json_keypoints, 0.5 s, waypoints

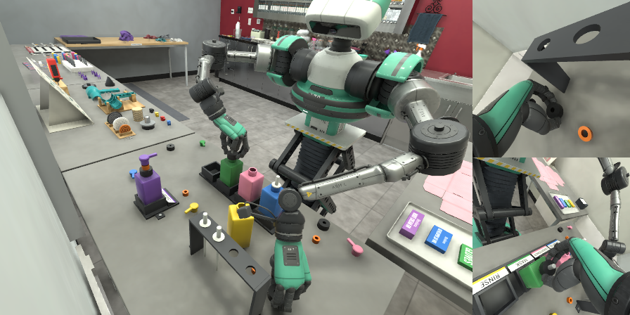R 432 -81 160, 0 -1 -100, -50 87 -1, 28, tips 15 24 124, 24 66 125, 6 67 125, -10 43 56, -22 42 51. L 606 274 18, 1 0 -100, -65 -76 0, 29, tips 15 -23 125, 24 -66 126, 7 -67 125, -10 -41 65, -22 -40 58. Base. Camera 901 392 561, -61 -59 -53, -73 68 8
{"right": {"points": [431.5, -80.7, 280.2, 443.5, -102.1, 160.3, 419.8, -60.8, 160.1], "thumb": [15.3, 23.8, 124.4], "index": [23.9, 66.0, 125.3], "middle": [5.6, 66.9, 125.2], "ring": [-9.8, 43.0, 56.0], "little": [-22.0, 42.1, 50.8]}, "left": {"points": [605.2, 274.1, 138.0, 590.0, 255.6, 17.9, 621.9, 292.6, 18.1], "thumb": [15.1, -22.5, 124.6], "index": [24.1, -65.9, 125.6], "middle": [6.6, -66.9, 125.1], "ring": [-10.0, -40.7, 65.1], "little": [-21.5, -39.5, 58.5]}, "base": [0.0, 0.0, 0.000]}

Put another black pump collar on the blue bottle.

{"right": {"points": [431.8, -80.7, 279.4, 440.1, -95.8, 159.5, 423.6, -67.1, 159.3], "thumb": [16.9, 43.1, 119.4], "index": [22.4, 56.2, 122.4], "middle": [6.0, 57.0, 121.6], "ring": [-9.9, 43.2, 56.0], "little": [-21.7, 42.1, 50.8]}, "left": {"points": [595.8, 265.5, 183.5, 585.7, 253.0, 63.5, 607.2, 278.1, 63.6], "thumb": [16.1, -38.5, 120.6], "index": [23.1, -57.9, 123.6], "middle": [5.6, -61.9, 123.1], "ring": [-9.9, -40.6, 59.1], "little": [-21.0, -39.6, 54.4]}, "base": [-0.1, -0.1, 0.000]}
